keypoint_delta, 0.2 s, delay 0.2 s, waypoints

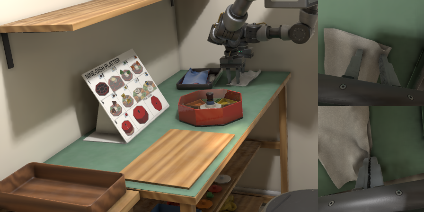R 362 671 2487, -4 100 6, -90 -6 44, 2. L 298 680 2334, 3 100 2, -90 2 44, 32. Base. Camera 695, -3 31 95, 99 10 0

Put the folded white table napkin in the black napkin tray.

R500497501496499500504500496 L497495502497501501505500496 B501500500
